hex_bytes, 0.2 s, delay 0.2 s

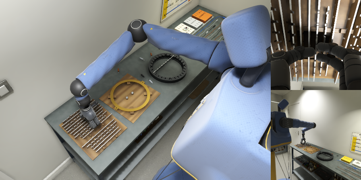R -281 1194 668, 0 100 0, 73 0 -68, 3, tips 0 -14 159, 15 12 160, -15 12 160. Camera 1233, 0 79 62, 100 0 0

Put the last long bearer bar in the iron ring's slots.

80580A80F800800800FAE800800800800800800800800800
